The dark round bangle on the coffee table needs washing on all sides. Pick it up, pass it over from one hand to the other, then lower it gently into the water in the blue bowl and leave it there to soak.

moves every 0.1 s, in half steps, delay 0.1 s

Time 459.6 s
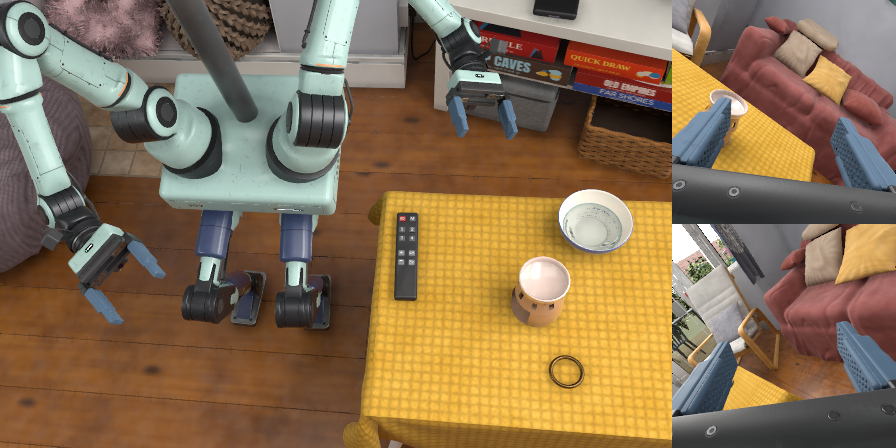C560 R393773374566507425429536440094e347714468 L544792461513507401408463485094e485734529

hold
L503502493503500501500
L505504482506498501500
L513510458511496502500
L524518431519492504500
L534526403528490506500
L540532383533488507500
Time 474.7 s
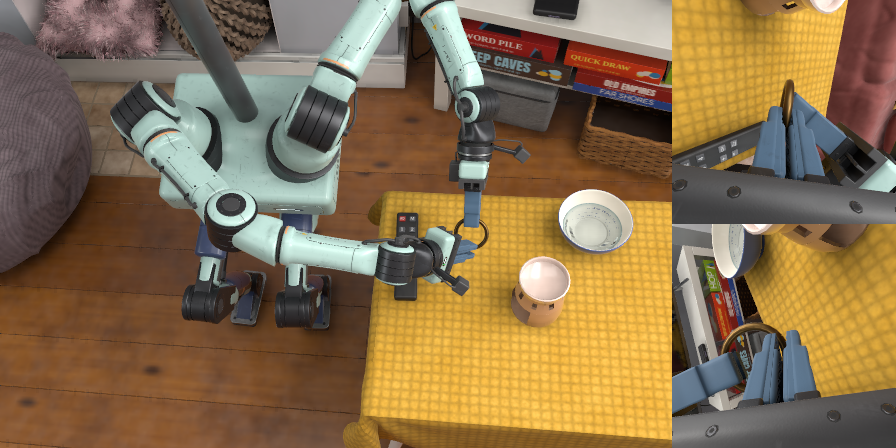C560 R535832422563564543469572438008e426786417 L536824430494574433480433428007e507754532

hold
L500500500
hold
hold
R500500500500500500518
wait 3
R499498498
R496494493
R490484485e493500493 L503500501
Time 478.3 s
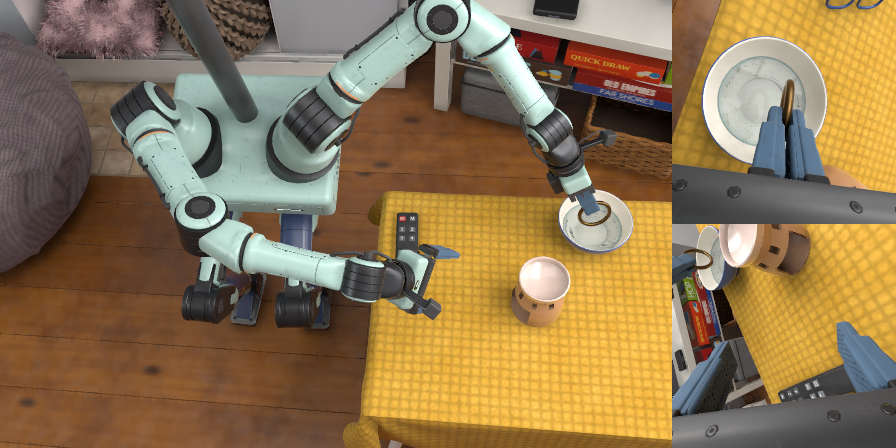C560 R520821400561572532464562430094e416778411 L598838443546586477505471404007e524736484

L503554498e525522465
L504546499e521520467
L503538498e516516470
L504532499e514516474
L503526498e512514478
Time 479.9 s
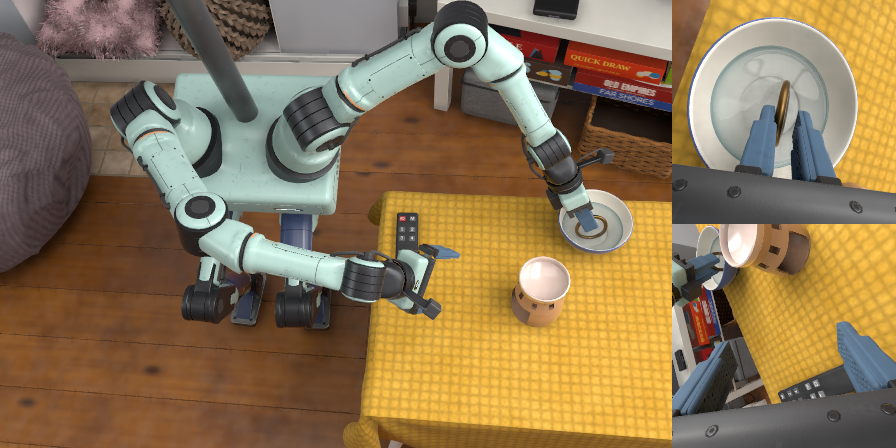C560 R520821400561572532464562430094e416778411 L599850442545586477506472404019e530742477

L500498500500500500513
hold
L498496501500500500512
L497494502
L494488502
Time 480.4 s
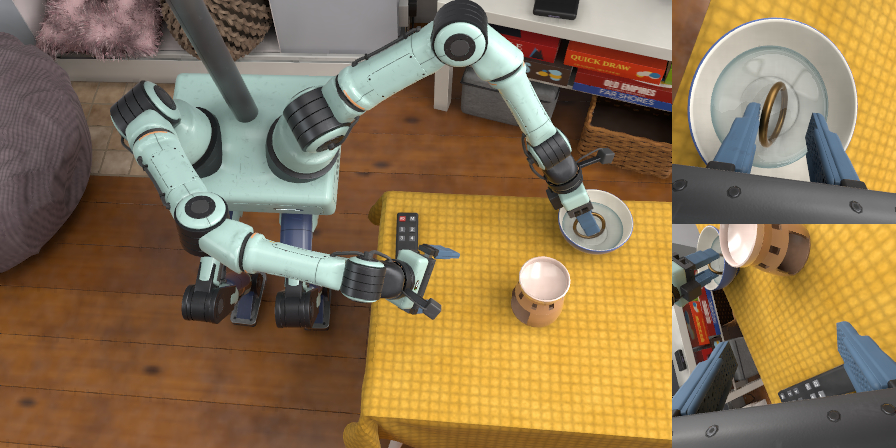C560 R520821400561572532464562430094e416778411 L599850442545586477506472404044e530741478

L491478504
L486458507e475470517
L481434508e462458533
L479410509e449452550
L478390510e440450566
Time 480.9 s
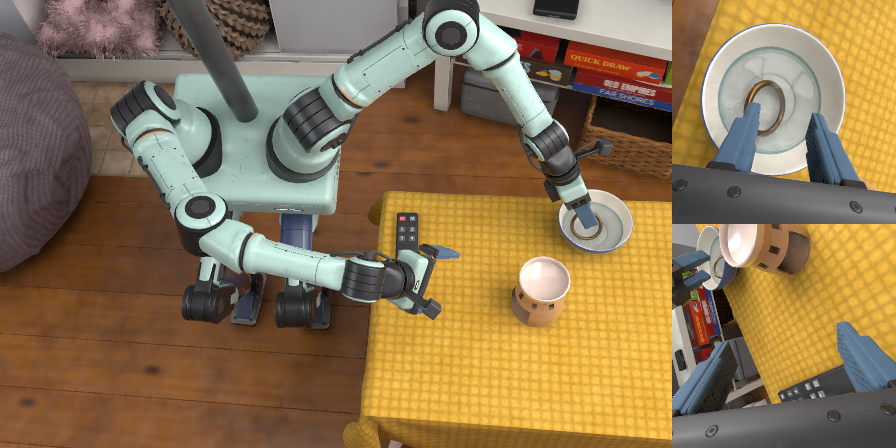C560 R520821400561572532464562430094e416778411 L596840444545586477506472404044e524735482

L478384510500500500540
L479390509500500500540
L484412505500500500538
L491440504
L497466502
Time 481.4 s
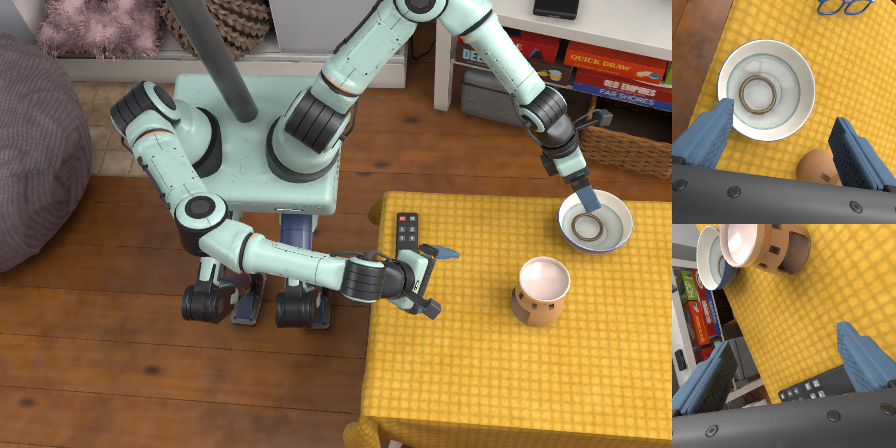C560 R520821400561572532464562430094e416778411 L593821445546586478506472404094e514727492

L498484501
hold
hold
hold
hold
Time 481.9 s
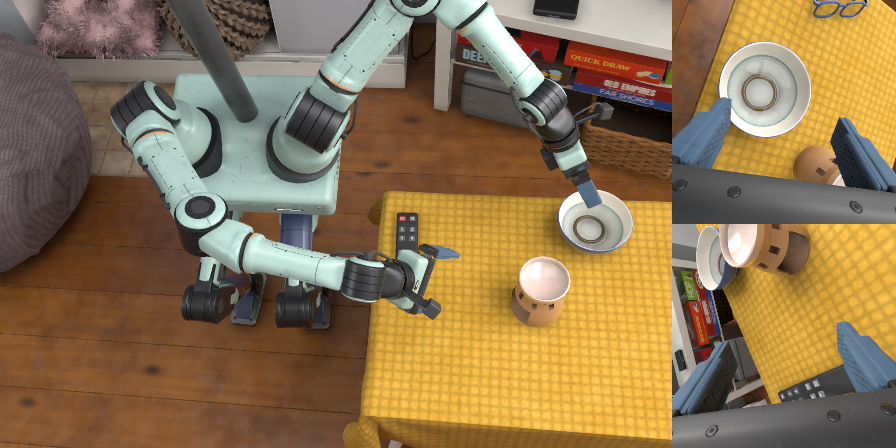C560 R520821400561572532464562430094e416778411 L593819446545586478506472404094e513727493

hold
hold
hold
hold
hold
